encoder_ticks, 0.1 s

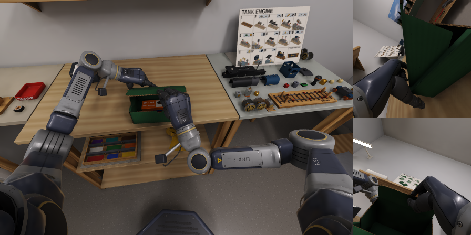R joints 26 64 -112 111 -68 -71 118, 468 79 998, 82 55 -13, 16 1 99, 0, tips 16 41 123, 16 53 126, 7 45 63, -11 42 56, -22 42 51. L joints 36 65 -47 58 91 -78 -83, 638 189 871, 36 -20 -91, -8 97 -24, 71, tips 15 12 123, 13 -104 124, 6 -43 74, -10 -40 66, -22 -39 59. Torso joints 455. Base. Camera 109 5 1312, 64 4 -77, 6 -100 0
2341,2775,776,3307,1278,1242,3389,0,16,41,123,16,53,126,7,45,63,-11,42,56,-22,42,51,2459,2785,1511,2708,3079,1159,1104,71,15,12,123,13,-104,124,6,-43,74,-10,-40,66,-22,-39,59,455,0,0,2048

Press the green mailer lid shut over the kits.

2319,2768,756,3195,1158,1221,3477,1,18,58,116,21,31,116,7,45,63,-11,43,56,-22,42,51,2457,2785,1511,2707,3082,1154,1100,72,15,12,123,18,-107,123,7,-44,73,-10,-40,66,-21,-39,59,455,0,0,2048
